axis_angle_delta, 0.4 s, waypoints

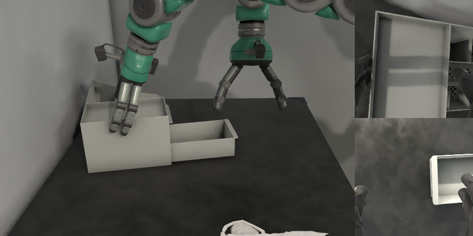R 655 -112 100, 0 28 -96, 97 24 7, 126, tips 0 -75 145, 12 73 147, -12 72 147. L 931 -34 120, 41 -8 -91, 26 -94 20, 109, tips 0 63 146, 12 -63 147, -12 -65 147. Camera 689 698 441, 15 -90 -42, -99 -14 -5

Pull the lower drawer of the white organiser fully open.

right position: -0.8 -0.2 4.2; rotation: 0.31 0.95 -0.05 0.2; thumb: 0.0 0.0 0.0; index: 0.0 0.1 0.0; middle: 0.0 0.2 0.0
left position: -2.3 -0.5 8.0; rotation: -0.51 0.83 -0.20 0.2; gripper: 12.6; thumb: 0.0 1.0 0.1; index: 0.0 -1.0 0.0; middle: 0.0 -0.9 0.0
